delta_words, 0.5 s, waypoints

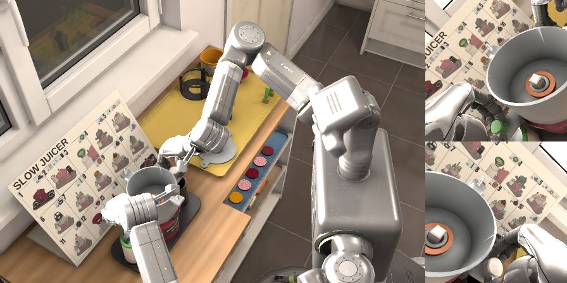R -103 1004 805, -1 100 1, -87 -2 50, 20, tips 14 31 124, 23 66 125, 5 65 125, -10 43 56, -22 42 51. L -206 1004 632, 0 100 0, 61 0 -79, 11, tips 15 -32 123, 24 -58 125, 5 -59 124, -10 -41 57, -22 -41 52. Base. Camera 1957, 0 74 68, 100 0 0

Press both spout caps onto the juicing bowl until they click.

R right 1 up 5 away 1 tipaway 0 close 15t503519494i499489497m501491497r500500500l500500500 L up 4 tipaway 0 close 11t504474489i497513495m500513494r499498499l500500500 B500500500
